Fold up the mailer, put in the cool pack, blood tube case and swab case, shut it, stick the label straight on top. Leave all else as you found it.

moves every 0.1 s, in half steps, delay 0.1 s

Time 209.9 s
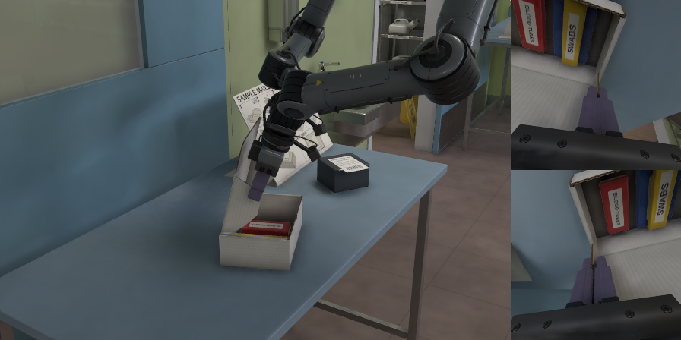C521 R507637609464593509470497405006e533569684 L497637557462592505493503400002e580555502

R523526493501508536500e432470457 L526530501510492531500
R523528497506500536500e446476440 L526532497505500531500
R524530500511494534500e468486430 L522534495502506534500
R523532502514490533500e486494425 L519536491499510535500
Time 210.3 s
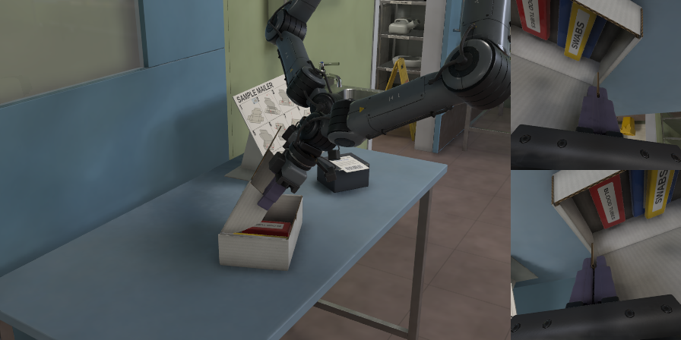C521 R511643607441579514463489408006e519563676 L501642557440579509500511401002e593556498

R519532502516488532500e503502427 L518536491496512533500
R516530503516490527500e518508433 L515532491495510531500
R511518501509494518500 L509520495496506518500
hold
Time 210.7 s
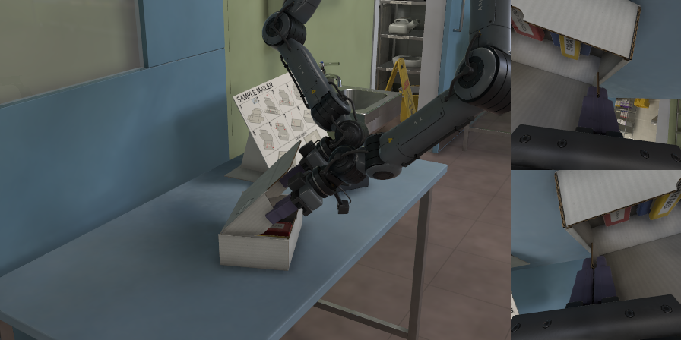C521 R515650608422561517473492404006e519563660 L505649555421560514489509401002e598559501

L497502501
hold
R502502501501500498514
L497502501498500499500
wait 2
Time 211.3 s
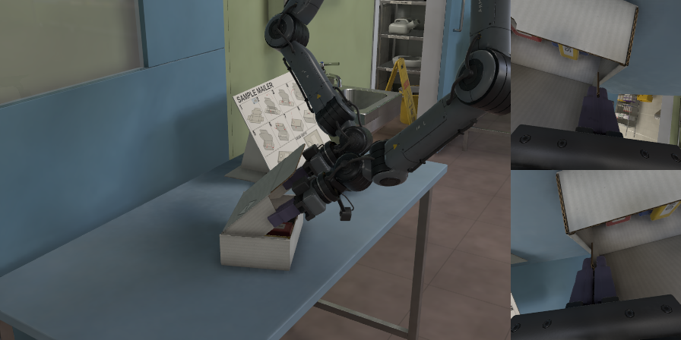C521 R516650608421559517474493404006e520563658 L506650555420558514488508401002e599560501

hold
R500500500
hold
hold
